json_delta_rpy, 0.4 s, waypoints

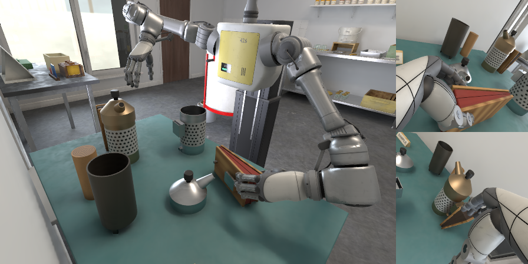R 523 -140 243, 0 0 -100, 91 42 0, 103, tips 9 -8 133, 25 111 135, 6 111 135, -11 111 131. L 510 399 91, -27 -82 -50, -95 31 0, 45, tips 13 -18 134, 25 -79 135, 7 -79 135, -11 -79 131. Camera 920 630 461, -60 -65 -47, -75 66 4

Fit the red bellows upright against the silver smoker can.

{"right": {"position": {"x": 0.0, "y": 0.1, "z": 0.0}, "thumb": {"thumb_x": -0.2, "thumb_y": 0.6, "thumb_z": -0.1}, "index": {"index_x": -0.1, "index_y": 0.2, "index_z": 0.5}, "middle": {"middle_x": 0.0, "middle_y": 0.2, "middle_z": 0.0}, "ring": {"ring_x": 0.0, "ring_y": 0.2, "ring_z": 0.0}}, "left": {"position": {"x": 2.5, "y": -3.4, "z": 31.3}, "rotation": {"roll": 1.0, "pitch": -0.2, "yaw": -2.3}, "grip": 0.29, "thumb": {"thumb_x": 4.0, "thumb_y": -41.9, "thumb_z": -13.0}, "index": {"index_x": -1.8, "index_y": 26.0, "index_z": -8.0}, "middle": {"middle_x": 0.0, "middle_y": 11.9, "middle_z": -2.9}, "ring": {"ring_x": 0.0, "ring_y": 6.9, "ring_z": -1.7}}}
